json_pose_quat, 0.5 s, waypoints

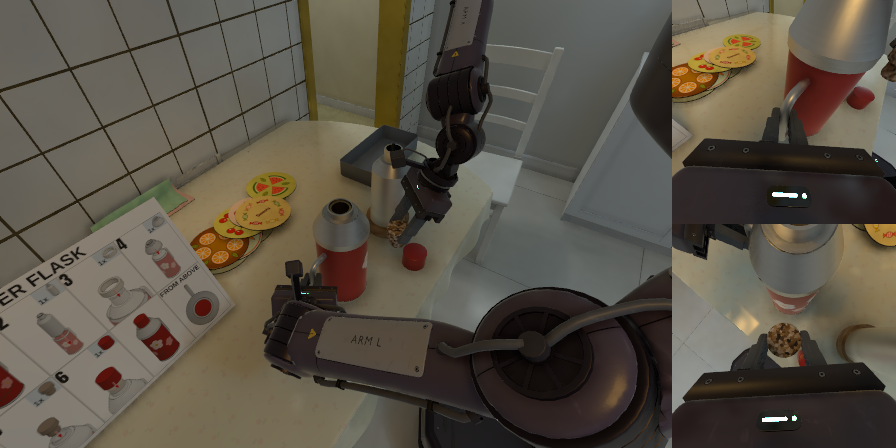R 408 -93 192, 39 15 -91, 36 -93 0, 46. L 570 17 127, 13 -87 -47, -99 -14 0, 11. Base. Camera 415 413 689, 17 -70 -70, -98 -20 -4
{"right": {"position": [0.408, -0.093, 0.192], "rotation": [0.037, -0.960, -0.180, -0.211], "gripper": 0.046}, "left": {"position": [0.570, 0.017, 0.127], "rotation": [0.336, 0.649, -0.561, 0.389], "gripper": 0.011}, "base": [0.000, 0.000, 0.000]}

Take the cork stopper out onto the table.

{"right": {"position": [0.393, -0.096, 0.082], "rotation": [0.034, -0.964, -0.157, -0.212], "gripper": 0.036}, "left": {"rotation": [0.337, 0.647, -0.563, 0.389], "gripper": 0.000}}
